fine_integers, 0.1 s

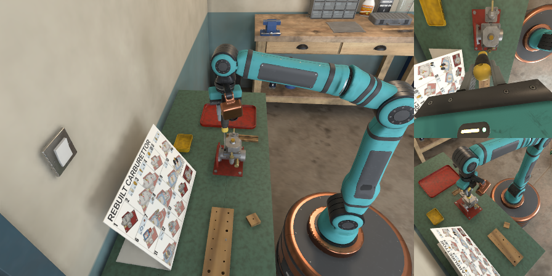R 613 122 288, 0 0 -100, -87 -49 0, 31. Camera 338 846 871, 33 -67 -66, -91 -41 -4
61258,12223,28836,27065,-15880,-41,3093

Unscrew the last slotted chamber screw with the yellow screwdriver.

61273,12242,29216,24119,-20167,34,2164
